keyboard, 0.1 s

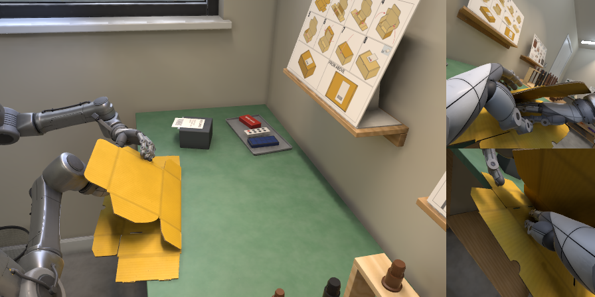R -279 717 846, 8 99 7, 82 -11 56, 38, tips 31 106 99, 29 155 104, 4 166 110, -19 156 106. L -268 609 958, 8 31 -95, -92 38 5, 83, tips 11 -1 133, 25 -100 135, 6 -101 135, -12 -105 131. Base. Camera 1495, 2 51 86, 100 -3 0

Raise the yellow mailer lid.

R> x1 L> d5 r5 q1 j1 x1
